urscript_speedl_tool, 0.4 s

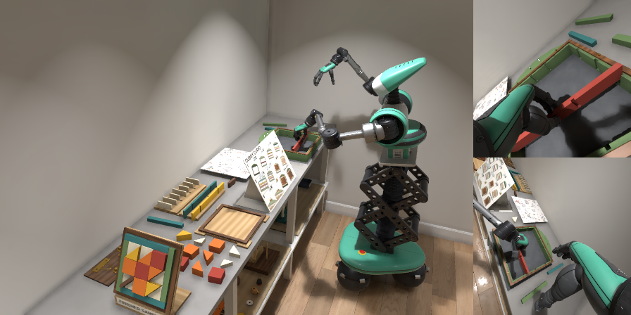R 573 681 2521, 1 100 0, -98 1 -18, 96, tips 15 -12 123, 21 106 124, 4 106 125, -13 107 122, -28 104 102. L 417 1022 2389, 4 100 1, 88 -3 -47, 7, tips 16 -35 125, 24 -57 125, 6 -57 125, -10 -43 56, -22 -42 51. Base. Camera 1089, 0 43 90, 100 0 0

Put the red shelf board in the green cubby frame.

speedl(in_tool([0.000, 0.000, 0.000, 0.00, 0.00, 0.00]), a=5) # right
rq_move(0) # right
set_thumb([0.000, 0.000, 0.000]) # right
set_index([0.000, 0.000, 0.000]) # right
set_middle([0.000, 0.000, 0.000]) # right
set_ring([0.000, 0.000, 0.000]) # right
set_little([0.000, 0.000, 0.000]) # right
speedl(in_tool([-0.005, 0.002, 0.016, 0.00, 0.00, -0.02]), a=5) # left
rq_move(255) # left
set_thumb([0.000, 0.000, 0.000]) # left
set_index([0.000, 0.000, 0.000]) # left
set_middle([0.000, 0.000, 0.000]) # left
set_ring([0.000, 0.000, 0.000]) # left
set_little([0.000, 0.000, 0.000]) # left
set_base([0.000, 0.000, 0.000])
